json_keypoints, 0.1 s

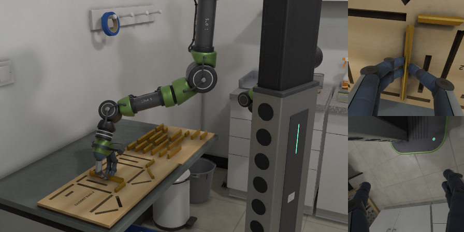R 71 -221 805, -28 0 -96, 96 0 -28, 126, tips 0 -75 146, 12 74 147, -12 74 147. L 276 516 839, 5 -12 -99, -35 93 -13, 3, tips 0 11 144, 12 -10 146, -12 -10 146. Base. Camera -803 1182 1484, 70 -64 -32, -68 -73 -1
{"right": {"points": [104.5, -220.3, 919.8, 0.9, -220.5, 824.9, 141.2, -220.7, 784.1], "thumb": [0.0, -74.9, 145.6], "index": [11.5, 73.7, 146.7], "middle": [-11.5, 73.7, 146.7]}, "left": {"points": [269.5, 530.3, 957.8, 271.9, 526.9, 837.3, 280.1, 505.1, 840.4], "thumb": [0.0, 10.7, 144.0], "index": [11.5, -9.9, 146.1], "middle": [-11.5, -9.9, 146.3]}, "base": [0.0, 0.0, 0.000]}

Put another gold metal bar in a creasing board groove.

{"right": {"points": [104.6, -220.4, 919.7, 0.9, -220.5, 825.0, 141.1, -220.6, 784.1], "index": [11.5, 73.6, 146.8], "middle": [-11.5, 73.6, 146.8]}, "left": {"points": [270.2, 530.2, 956.4, 273.4, 525.4, 836.2, 280.4, 506.8, 838.8], "thumb": [0.0, -14.4, 130.0], "index": [11.5, 13.1, 134.1], "middle": [-11.5, 14.0, 133.3]}, "base": [0.1, 0.0, 0.000]}
